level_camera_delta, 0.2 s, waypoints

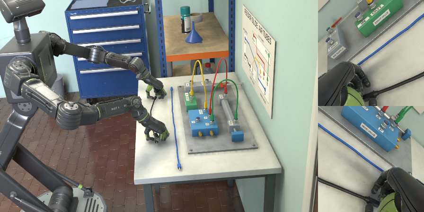R -88 982 1571, -8 100 0, 100 8 -1, 11, tips 18 29 106, 17 65 108, 7 44 74, -10 40 66, -22 40 57. L -95 984 2002, -9 100 0, -100 -9 -1, 12, tips 18 -28 107, 17 -67 107, 6 -44 74, -10 -41 63, -22 -39 57. Base. Camera 1802, -4 46 89, 100 8 0

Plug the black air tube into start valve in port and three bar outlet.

R500500500500500500501i500500500m500500500r500500500l501500502 L500501501499501501502t500500500i500498501m500500500r500500502l501500501 B500500500
